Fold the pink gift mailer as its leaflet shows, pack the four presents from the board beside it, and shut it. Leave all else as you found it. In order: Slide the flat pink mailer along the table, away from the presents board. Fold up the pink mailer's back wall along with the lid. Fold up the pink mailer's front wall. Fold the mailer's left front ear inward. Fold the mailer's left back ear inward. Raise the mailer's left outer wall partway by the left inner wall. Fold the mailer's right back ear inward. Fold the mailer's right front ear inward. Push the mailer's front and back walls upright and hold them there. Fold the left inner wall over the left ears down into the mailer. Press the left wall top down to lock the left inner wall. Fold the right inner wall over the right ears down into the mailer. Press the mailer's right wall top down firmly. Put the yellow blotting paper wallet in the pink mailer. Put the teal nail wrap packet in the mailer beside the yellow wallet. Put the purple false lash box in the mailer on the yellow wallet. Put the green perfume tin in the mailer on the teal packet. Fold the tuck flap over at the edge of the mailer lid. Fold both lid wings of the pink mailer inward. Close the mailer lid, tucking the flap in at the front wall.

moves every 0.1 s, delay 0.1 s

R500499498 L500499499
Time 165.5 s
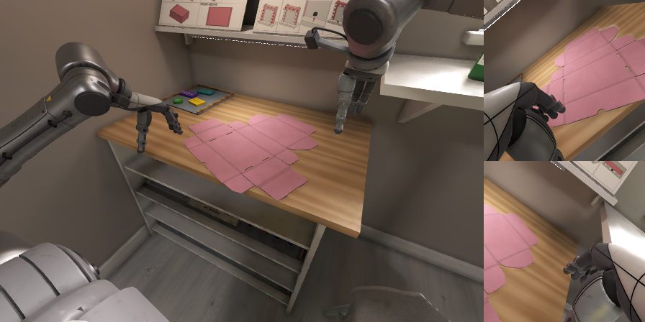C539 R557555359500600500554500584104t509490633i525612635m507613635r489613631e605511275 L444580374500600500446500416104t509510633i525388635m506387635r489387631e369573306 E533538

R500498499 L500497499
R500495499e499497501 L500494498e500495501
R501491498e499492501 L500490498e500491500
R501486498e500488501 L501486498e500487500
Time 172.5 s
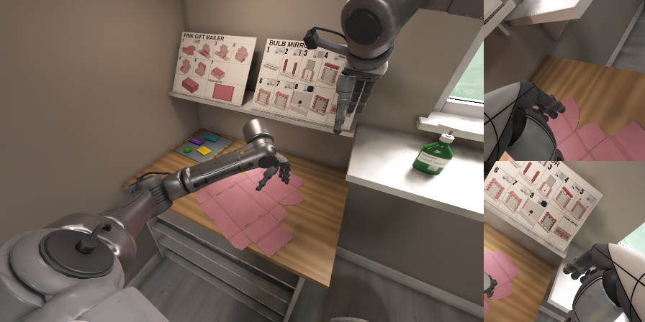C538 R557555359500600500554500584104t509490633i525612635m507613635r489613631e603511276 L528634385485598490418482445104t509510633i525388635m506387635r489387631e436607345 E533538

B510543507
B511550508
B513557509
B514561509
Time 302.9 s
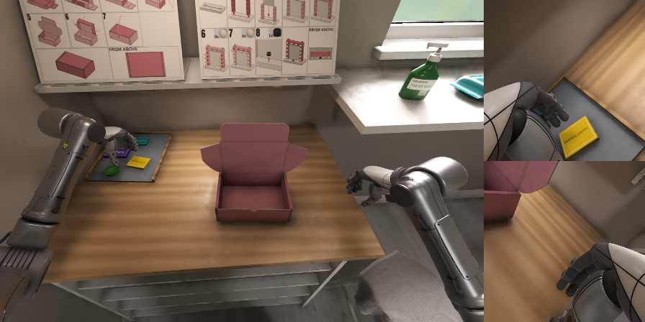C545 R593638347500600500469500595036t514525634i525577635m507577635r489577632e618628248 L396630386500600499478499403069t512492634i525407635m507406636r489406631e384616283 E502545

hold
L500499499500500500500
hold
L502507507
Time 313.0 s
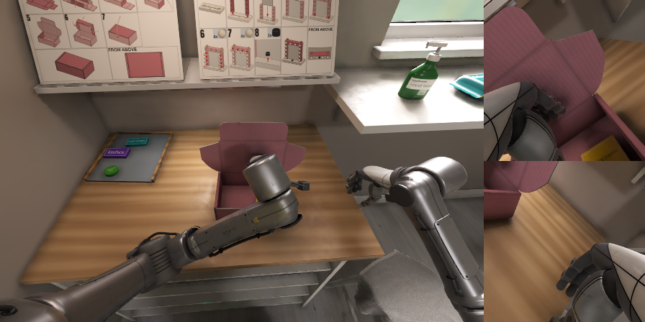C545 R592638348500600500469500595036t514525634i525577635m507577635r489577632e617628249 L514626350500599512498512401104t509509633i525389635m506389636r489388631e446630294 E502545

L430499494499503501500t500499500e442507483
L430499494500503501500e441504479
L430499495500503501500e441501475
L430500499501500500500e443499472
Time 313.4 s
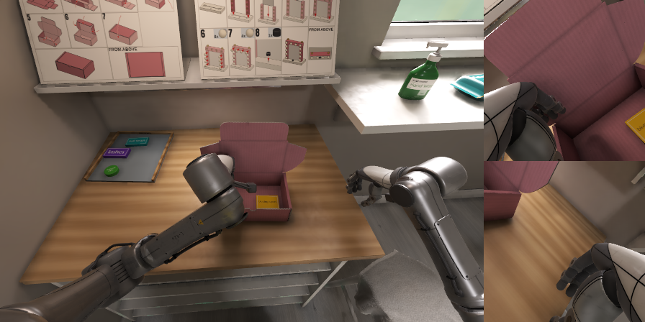C545 R592638347500600500469500595036t514525634i525577635m507577635r489577632e617628249 L486625348501599512494512401103t509508633i525389635m506389635r489388631e423633287 E502545

L431501507502495498500e449497470
L435502518504489495500
L441502530507483492500
L446503539509477490500
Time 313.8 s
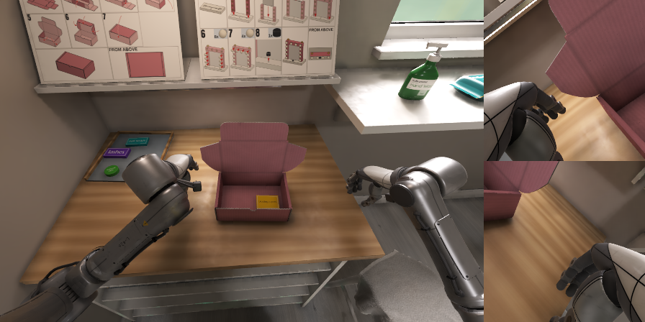C545 R593638348500600500469500595036t514525634i525577635m507577635r489577632e618628249 L458625352504599515500515401103t509508633i525389635m506389635r489388631e402633274 E502545

L448504544510474489500
L450505546511473489500e508506497
L451505546511472488500e513505503
L452504546511472488500e518504509
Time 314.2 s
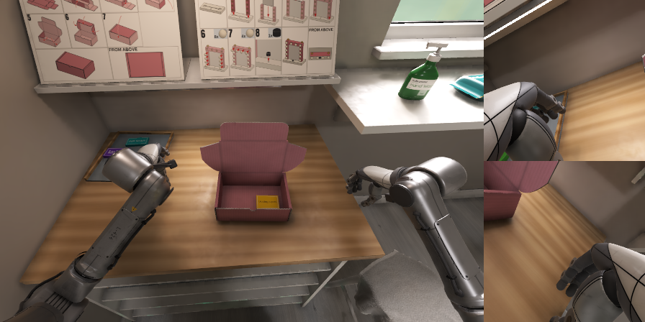C545 R592638348500600500469500595036t514525634i525577635m507577635r489577632e618628249 L436627370511595530536524410103t509508633i525389635m506389635r489388631e401634269 E502545

L453504546511473489500e521502515
L453505547511473489500e522500521
L453505547511472488500e523497527
L454504547511472488500e523492532
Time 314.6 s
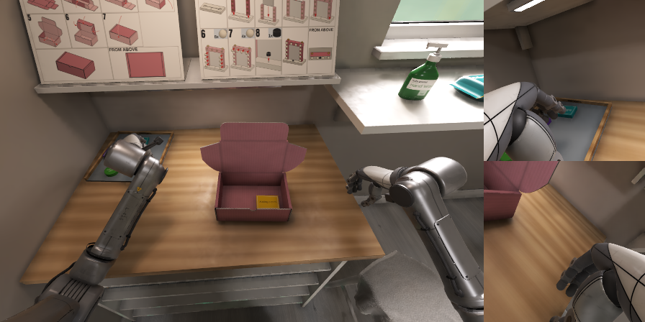C545 R592638348500600500469500595036t514525634i525577635m507577635r489577632e618628249 L415629390512587548571526435103t509508633i525389635m506389635r489388631e408635275 E502545

L454504547511473489500e522487537
L455504547511473489500e521481541
L455504547511472489500e518473546
L466503536509478491500
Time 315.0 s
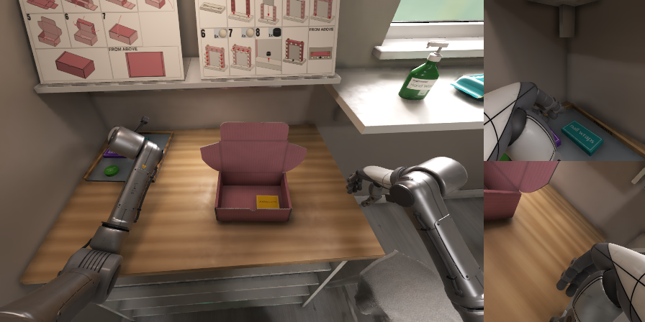C545 R592638347500600500469500595036t514525634i525577635m507577635r489577632e618628248 L395630411505577563594518471103t509508633i525389635m506389635r489388631e416630289 E502545

L484501518505489496500
hold
hold
hold
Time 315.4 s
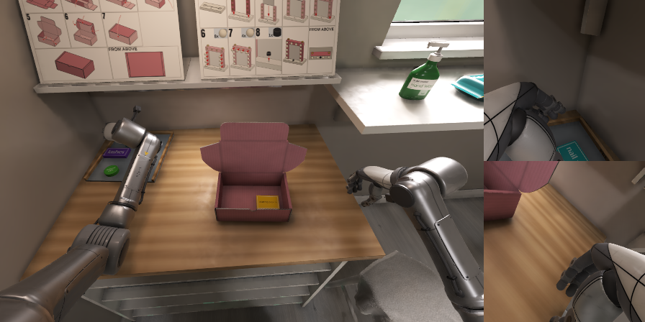C545 R592638347500600500469500595036t514525634i525577635m507577635r489577632e618628248 L385631420498572569599511491103t509508633i525389635m506389635r489388631e418623299 E502545

hold
hold
L501499500
hold
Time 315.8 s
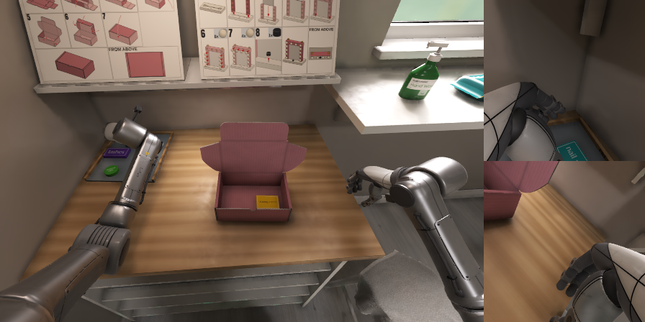C545 R592638347500600500469500595036t514525634i525577635m507577635r489577632e618628248 L385631421498572569599512491103t509508633i525389635m506389635r489388631e419623299 E502545

L500499500
hold
hold
L501511512500499500500
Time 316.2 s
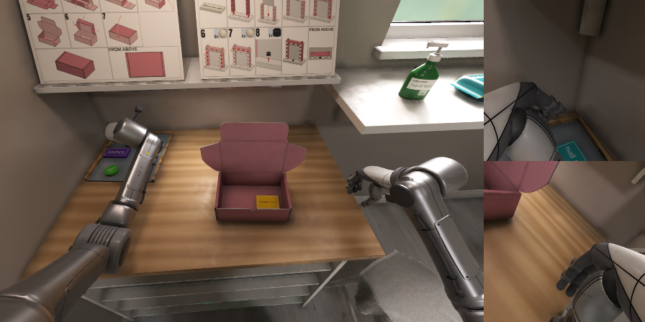C545 R592638347500600500469500595036t514525634i525577635m507577635r489577632e618628248 L386631421498572569599512491103t509508633i525389635m506389635r489388631e419623299 E502545

L501523523500498500500
L500526525
L499522519
L499516510
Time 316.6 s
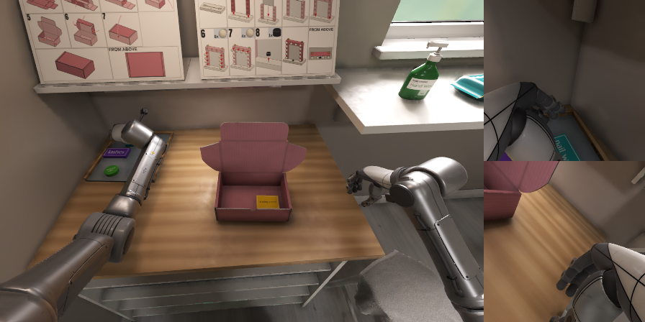C545 R592638347500600500469500595036t514525634i525577635m507577635r489577632e618628248 L386639429497572569599512493103t509508633i525389635m506389635r489388631e421618305 E502545

L500511502
L500508500
L500507500
L500504500
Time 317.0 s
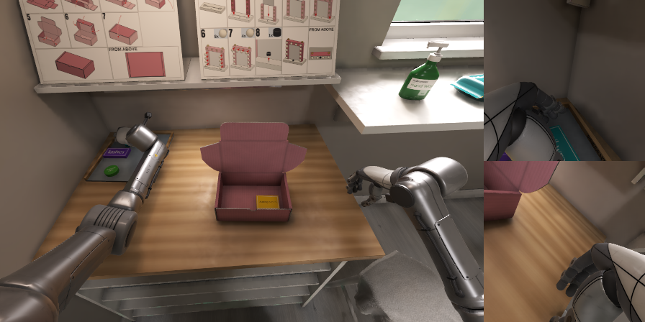C545 R592638347500600500469500595036t514525634i525577635m507577635r489577632e618628248 L386645432497572569599512493103t509508633i525389635m506389635r489388631e422616307 E502545

hold
Lt500501500
hold
Lt500497500m500503500r500501500
Lt501494500i500503500m500506500r500505500
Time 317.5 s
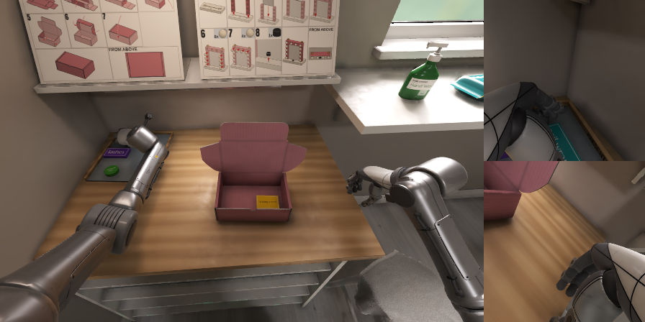C545 R592638347500600500469500595036t514525634i525577635m507577635r489577632e618628248 L386646432497572569599511493103t509508634i525389635m506389635r489388631e422616308 E502545

Lt502490500i500507500m500509500r500508500
Lt502488501i500509500m500510501r500510500
Lt501493500i500510499m500506500r500510500
Lt501494500i500504500m500505500r500505500
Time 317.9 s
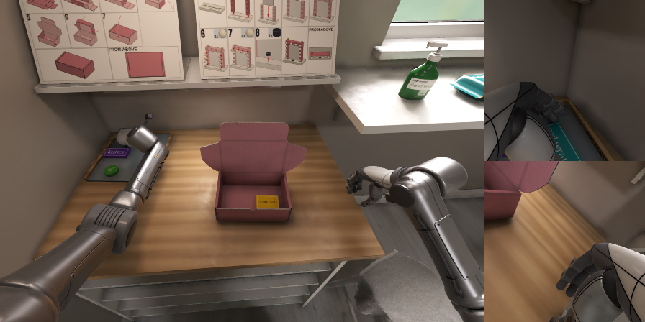C545 R592638347500600500469500595036t514525634i525577635m507577635r489577632e618628248 L386646432497572569599511493088t510500634i525396636m506397635r489396631e422616308 E502545

Lt500498500i500504500m500505500r500499500
Lt500495500i500501500m500501500r500501500
Lt500490501i500504500m500501500r500501500
Lt501486501i500505500m500502500
Lt501486501r500502500
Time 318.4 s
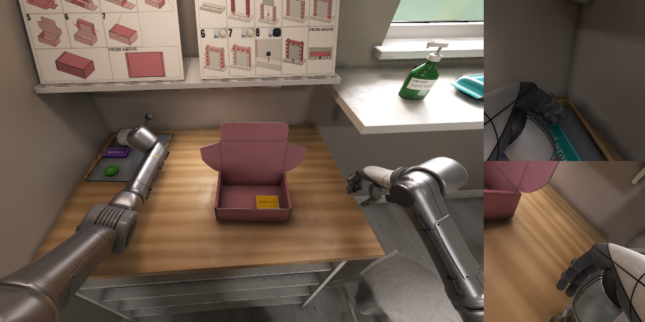C545 R592638347500600500469500595036t514525634i525577635m507577635r489577632e618628248 L386646432497572569599512493080t511498633i525403635m507400635r488398631e422616308 E502545

Lt501487500i500504500m499506500
Lt500488500i500503500m499508500
Lt500489500
Lt500490500
Lt500491500i500499500m500506500
Lt500493500i500498500
L500499499t499494500m500505500
L501498498t499494500i500498500m500506500
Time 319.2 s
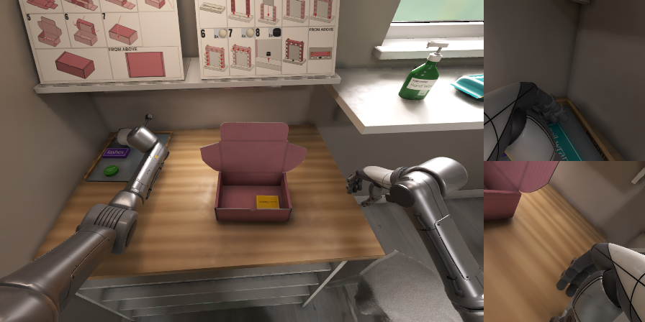C545 R592638347500600500469500595036t514525634i525577635m507577635r489577632e618628248 L386646432496572569599512493075t511495634i525408635m507398635r488396631e422616308 E502545

L509498494t499493500i500499500
L517498490t499491500i500501500m500507500
L521498488t499489500r501504501
L521499488t499489500i500502500
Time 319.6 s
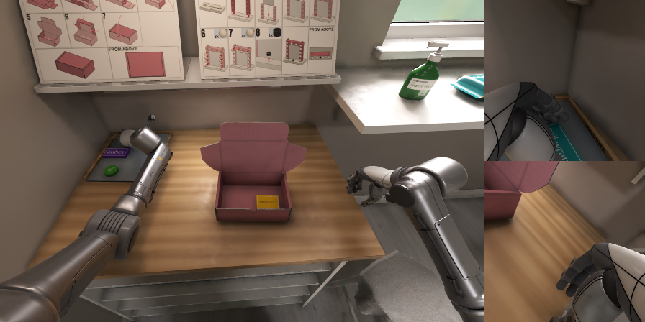C545 R592638347500600500469500595036t514525634i525577635m507577635r489577632e618628248 L390645429497572569599512493076t511495634i525408635m507399635r488396631e424618305 E502545

L522499489t499489500
L520500489t499491500m499506500r501503500
L513499493t499492500i500499500m499505500r500501500
Lt499494500i500498500
